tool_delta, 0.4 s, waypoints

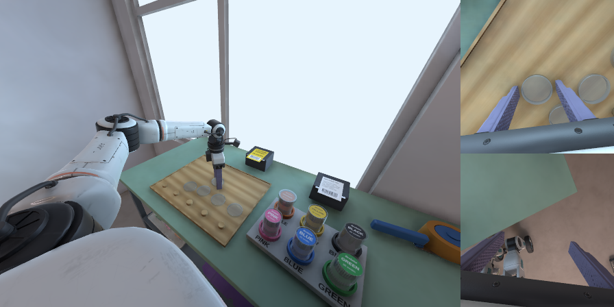R 462 229 -206, 0 100 0, 31 0 -95, 128. L -58 480 550, 0 100 0, 21 0 -98, 72. Base. Camera 502, 0 52 86, 100 0 0

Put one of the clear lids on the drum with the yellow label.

R500500500 L500500499500500500484 B500500500
